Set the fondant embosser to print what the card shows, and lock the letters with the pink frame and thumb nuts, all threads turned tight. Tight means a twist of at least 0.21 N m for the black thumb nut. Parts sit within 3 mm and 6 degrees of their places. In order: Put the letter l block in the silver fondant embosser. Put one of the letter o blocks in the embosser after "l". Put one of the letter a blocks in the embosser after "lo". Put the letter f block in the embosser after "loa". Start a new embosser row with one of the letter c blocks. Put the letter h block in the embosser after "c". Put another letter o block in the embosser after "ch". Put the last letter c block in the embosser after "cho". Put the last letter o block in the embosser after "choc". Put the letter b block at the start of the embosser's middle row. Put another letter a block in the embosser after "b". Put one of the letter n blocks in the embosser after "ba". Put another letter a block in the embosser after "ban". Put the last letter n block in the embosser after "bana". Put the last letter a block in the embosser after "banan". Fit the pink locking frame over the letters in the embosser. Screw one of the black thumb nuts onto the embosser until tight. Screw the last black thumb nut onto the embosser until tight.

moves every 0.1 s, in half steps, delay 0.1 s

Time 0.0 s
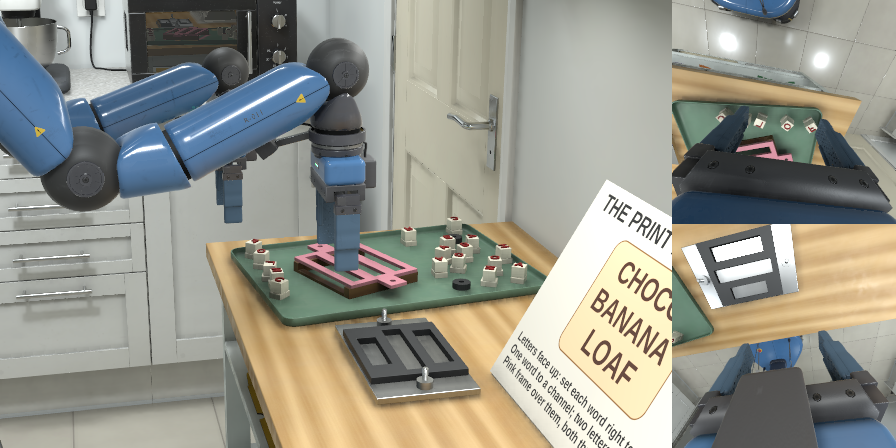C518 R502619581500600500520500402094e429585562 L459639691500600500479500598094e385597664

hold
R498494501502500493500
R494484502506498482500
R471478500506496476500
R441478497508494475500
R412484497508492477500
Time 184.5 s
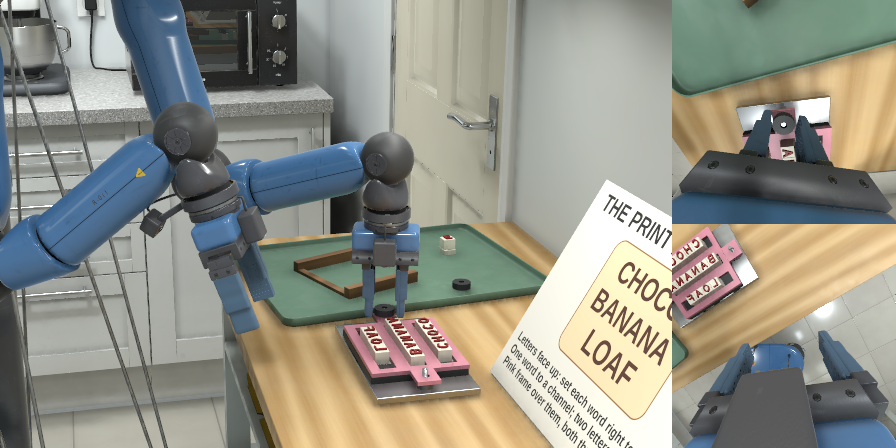C518 R478632566534594495487500401094e392621577 L520659630500600500600500501035e451617667

L500500500500384500500
L500500500500384500500
L500498500500384500500
L498498501500384500500
L498500501500384500500
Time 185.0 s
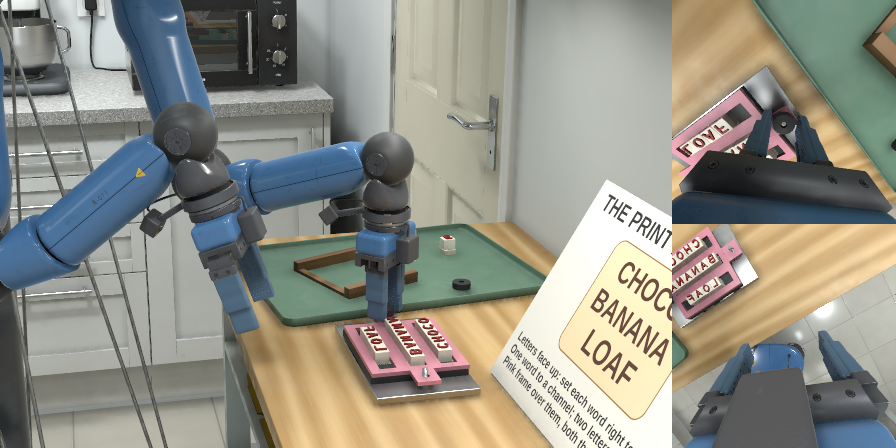C518 R478632566534594495487500401094e392621577 L520659630500600500544500590035e451617666

L500500500500384500500
L500500500500384500500
L500500500500384500500
L500500500500384500500
L500498500500384500500
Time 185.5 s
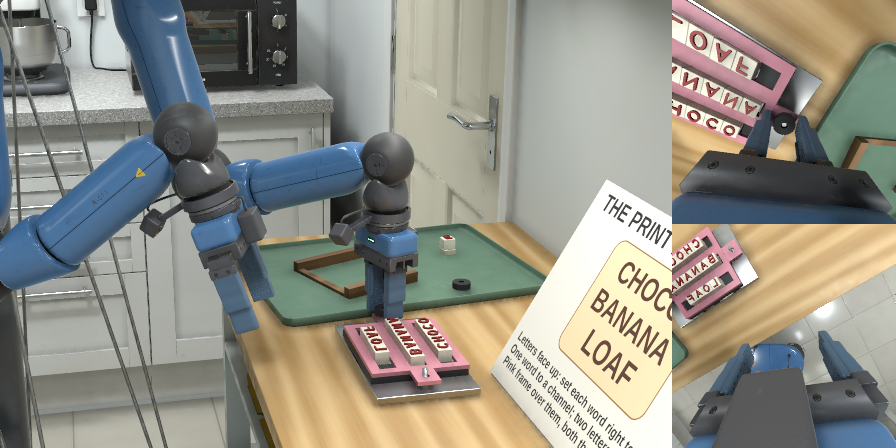C518 R478632566534594495487500401094e392621577 L520659630500600500440500580035e451617666

L500498500500384500500
L500500500500384500500
L500500500500384500500
L500500500499384498500
L500500500499388498488
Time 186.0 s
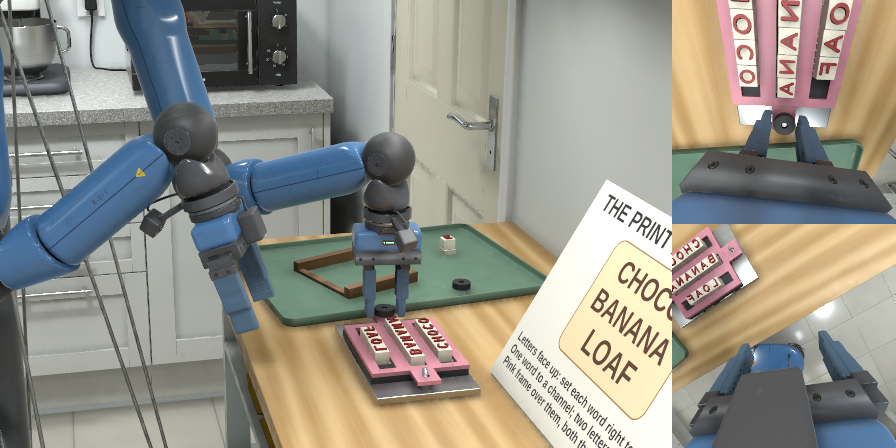C518 R478632566534594495487500401094e392621577 L520659630499600500402499482035e452617666

L498500501500404500500
L498498501500426500500
L500498500500458500500
hold
L500498500500498500500
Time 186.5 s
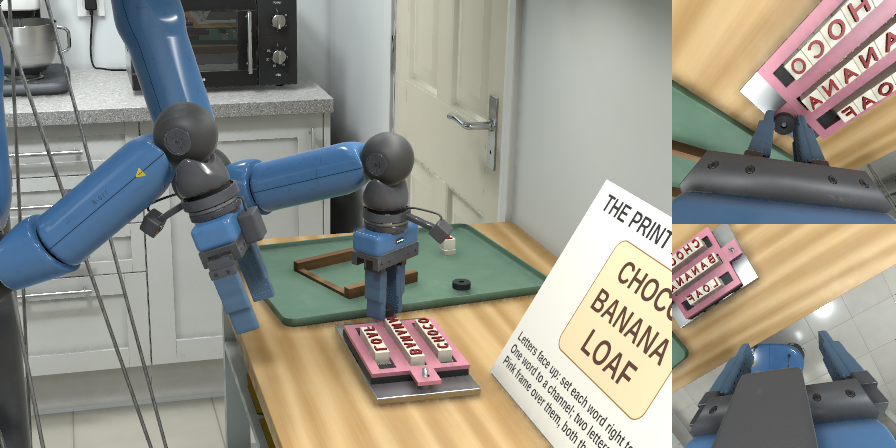C518 R478632566534594495487500401094e392621577 L520659630500600500434500425029e451617667

hold
L500498500500500500490
hold
hold
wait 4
L500498500500530500500
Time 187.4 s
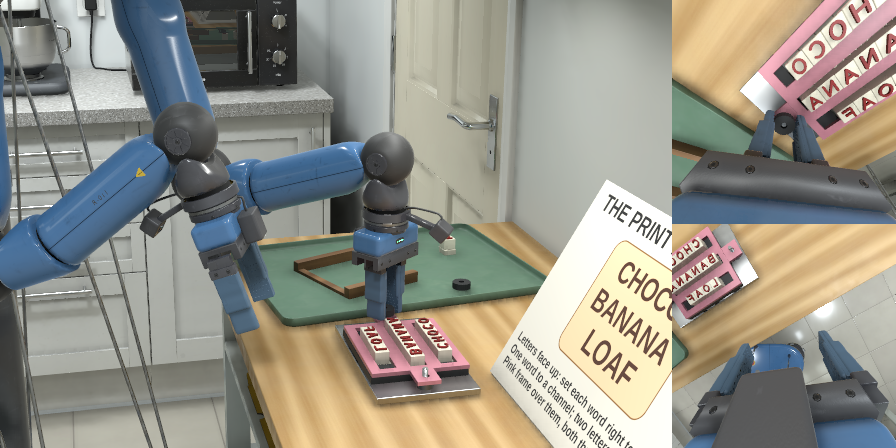C518 R478632566534594495487500401094e392621577 L520659630500600500434500424028e451617667

L500498500500562500500
L500498500500588500500
L500498500500606500500
L500498500500616500500
L500498500500618500500
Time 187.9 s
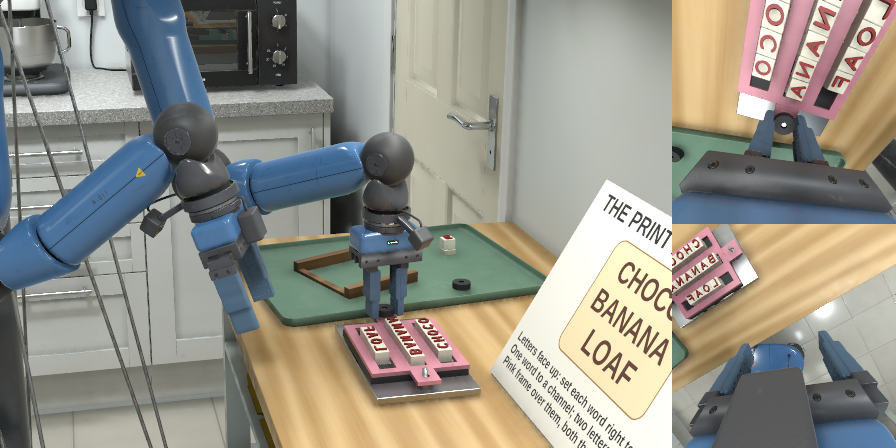C518 R478632566534594495487500401094e392621577 L520659630500600500403500477028e451617666

L500498500500616500500
L500498500500616500500
L500498500498616501500
L500498500498616501500
L500498500500616500500
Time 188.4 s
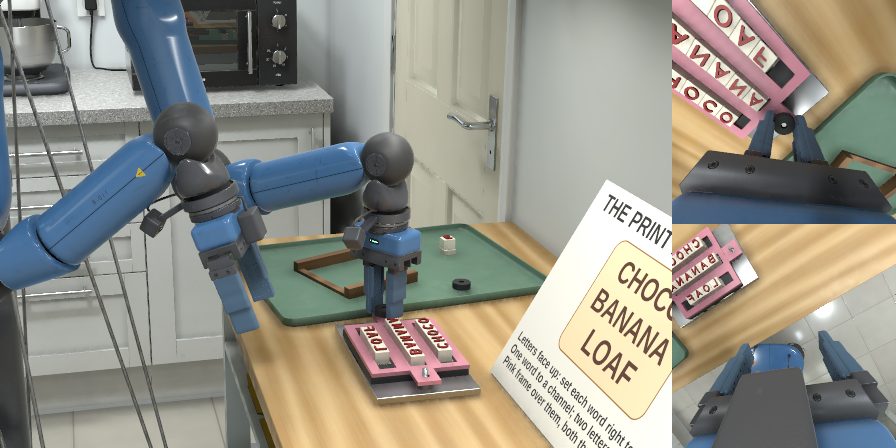C518 R478632566534594495487500401094e392621577 L520659630500600500436500577028e451617667

L500498500500616500500
L500498500500616500500
L500498500500616500500
L500498500500616500500
L500498500498616501500
